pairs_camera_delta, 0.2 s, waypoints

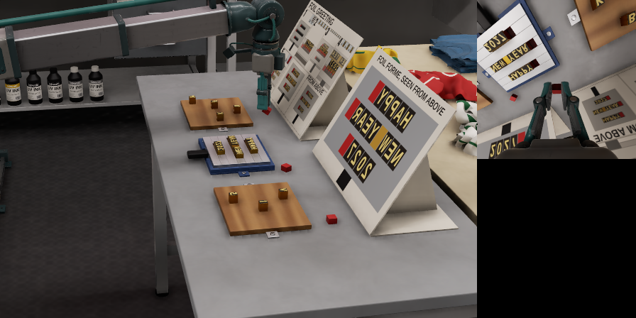R 64 -143 1991, -1 91 42, 26 -40 88, 17. Base. Camera 808, 2 -91 -42

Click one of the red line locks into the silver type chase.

position x=-6 y=+1 z=-2 rotation rx=+0.4 ry=-23.6 rz=-10.8 grip=-10 | base forward=+0 left=+0 turn_left=+0.0
